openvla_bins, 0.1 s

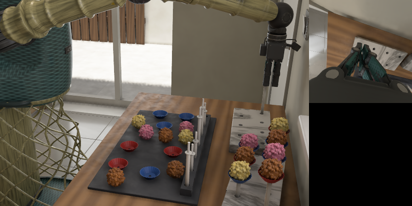R 413 -78 1344, 0 91 41, -23 40 -89, 5. Base. Camera 627, 0 -92 -40

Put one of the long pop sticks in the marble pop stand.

128 131 129 128 128 128 0 128 128 128
